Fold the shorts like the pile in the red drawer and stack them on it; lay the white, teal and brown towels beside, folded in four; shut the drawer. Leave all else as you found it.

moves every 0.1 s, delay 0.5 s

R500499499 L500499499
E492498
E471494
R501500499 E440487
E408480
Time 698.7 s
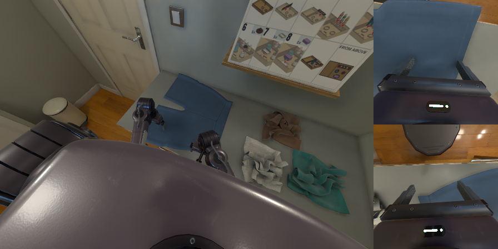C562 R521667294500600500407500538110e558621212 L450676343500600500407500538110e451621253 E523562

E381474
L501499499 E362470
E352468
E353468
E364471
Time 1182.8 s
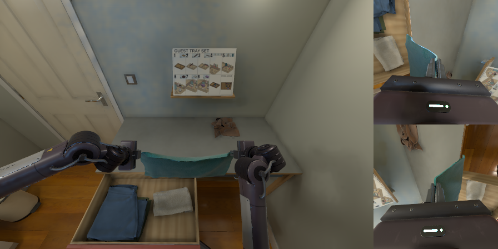C543 R555625336482578560500561421003e545626235 L443625336503579562500438579004e375566256 E500543

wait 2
R501500499 L501500499
R501504499500502497500 L501504499
R501508499500505494500 L501507499
R501510499501505493500 L501509498
R501510499501505493500 L501509498
R501509499500506492500 L501509499
R501509499500505492500 L501509499
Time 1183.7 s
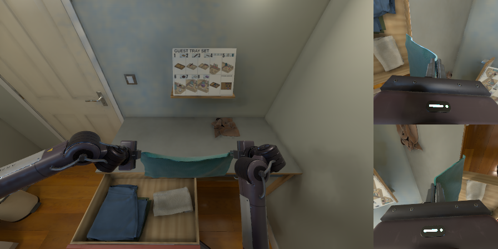C543 R555626336483578560500561421003e545626234 L443626336503579562499438579004e375567256 E500543

R501509500500505493500 L502509499
R500510499500505494500 L501510499
R502512499500503496500e515496500 L501512500
R501513499e476506481 L500514499500500499500
R499514498e461509476 L499514498
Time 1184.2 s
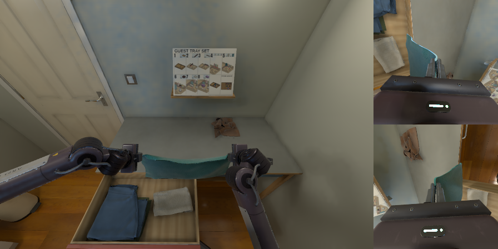C543 R555631336501579562501562421003e561627231 L443632336503579562500438579004e375568255 E500543

R499515498 L499514499
R501515499 L501514500500500500500
R502514500 L502514500
R502509500 L502508500
hold
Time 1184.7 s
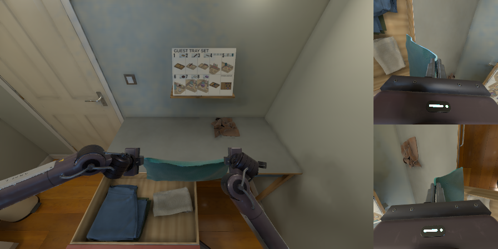C543 R554638336510579561500561421003e574625231 L442639336503579561499439579004e374569254 E500543

hold
hold
hold
hold
R502499499
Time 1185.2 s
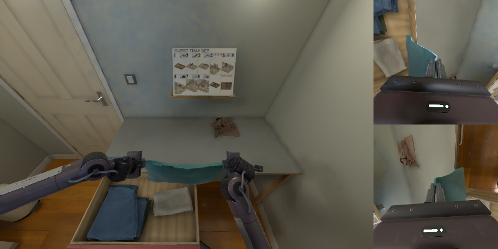C543 R554645337510578561500561421003e559626222 L443645337503579561500438579004e375572254 E500543

L501499500
R502499499
hold
hold
hold
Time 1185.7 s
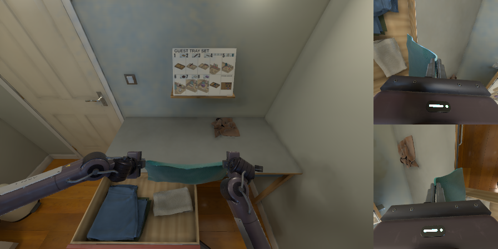C543 R554645337510578561501562421003e559626222 L443645336503579561500439579004e375572254 E500543

hold
hold
hold
hold
hold
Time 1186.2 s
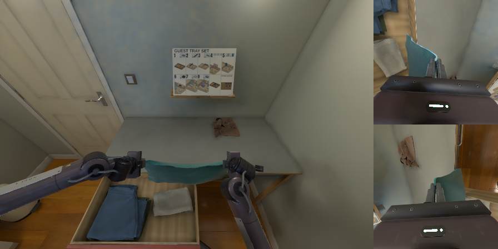C543 R555645337510578561501562421003e559626222 L443645337503579561500439579004e375572254 E500543

hold
R501499499
Re514499502
Re529498502
Re532497502
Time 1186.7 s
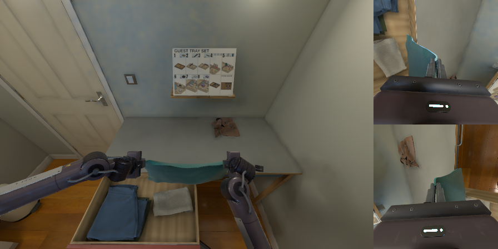C543 R555645337510578561501562421003e559626222 L443645337503579561500439579004e375572254 E500543

Re528495501
Re525494501
Re522494501
Re520495501
Re518495502
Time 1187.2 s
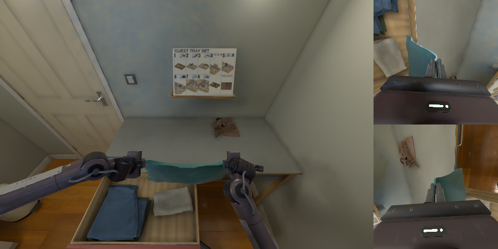C543 R555645337511578561501562421003e566626222 L443645337503579561500439579004e375572254 E500543

R501499500e514495502
R501499506e499500504 L501499506
R500499514500499502500e480508506 L501500514
R499500519500498503500 L500500519
R500500519500498502500 L499499520
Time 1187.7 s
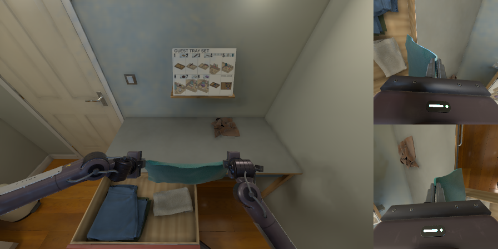C543 R555645337510578561501561421003e581622223 L443645337503579561500439579004e375572254 E500543

R500500518501498502500 L500499519
R501499518501498502500 L501499518
R501499518500498502500 L501498517
R501499519500499502500 L501498518
R501500519501499502500 L501499519
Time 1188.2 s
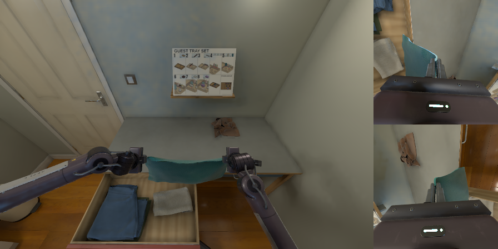C543 R555645344507579561500561421003e577624225 L443646343503579561500439579004e377574257 E500543

R501500519501498502500 L501500519
R501503519501498502500 L500502519502500500500
R501506520502498502500 L500505520
R501508520502498502500 L501508520502499500500
R501508521502498503500 L501508520503499500500
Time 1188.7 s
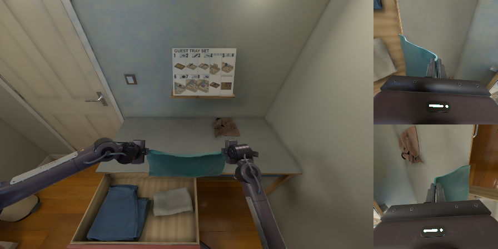C543 R554645355502579562500562421003e565626233 L442646354503579561500439579004e380577263 E500543

R501508521503497503500e486497519 L500508521503500500500e509504511
R501508521503497503500 L500508521503500500500
R501508520503498502500 L501507521503500500500
R501508520503498502500 L501508520503500500500
R501510519503498502500 L501509519503500499500
